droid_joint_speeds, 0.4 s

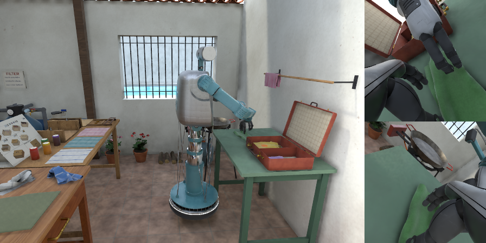R joints 55 18 -78 75 80 -49 -43, 433 13 76, 0 0 -100, 3 100 0, 68, tips 15 5 125, 21 88 126, 4 88 125. L joints 51 27 -67 71 78 -49 -41, 501 98 76, 0 0 -100, -35 94 0, 68, tips 15 -6 124, 21 -88 125, 4 -88 125. Torso joints 400. Base. Camera -273 -1755 682, 9 96 -27, 100 -9 0

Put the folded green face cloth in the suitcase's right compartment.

[-0.07, -0.51, 0.04, -0.84, 0.29, -0.11, -0.91, 0.29, 0.000, 0.000, 0.000, 0.000, 0.000, 0.000, 0.000, 0.000, 0.000, 0.00, -0.50, 0.03, -0.80, 0.28, -0.07, -0.88, 0.30, 0.000, 0.000, 0.000, 0.000, 0.000, 0.000, 0.000, 0.000, 0.000, 0.000, 0.000, 0.000, 0.000]
